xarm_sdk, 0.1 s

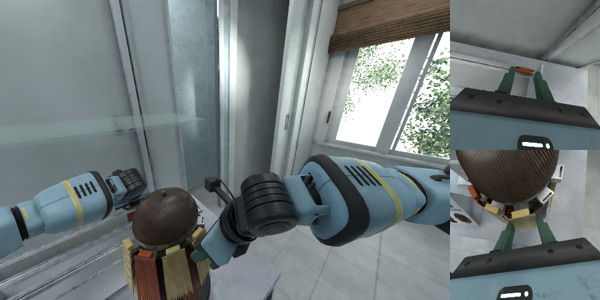R 460 21 275, 33 50 -80, 83 -56 0, 46. L 740 335 177, 50 40 -77, 61 -79 -1, 39. Base. Camera 214 -7 592, 94 -7 -34, -7 -100 0
right.set_servo_cartesian([460.5, 21.1, 274.7, -180.0, -36.7, 56.0])
right.set_gripper_position(352)
left.set_servo_cartesian([739.7, 335.2, 177.1, -179.6, -40.0, 37.6])
left.set_gripper_position(300)
base.move(0.0, 0.0, 0.0)

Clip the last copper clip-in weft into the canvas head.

right.set_servo_cartesian([463.7, 24.9, 274.7, -180.0, -36.7, 56.0])
right.set_gripper_position(260)
left.set_servo_cartesian([742.8, 336.9, 173.1, -179.7, -40.0, 37.7])
base.move(0.0, -0.1, 0.0)
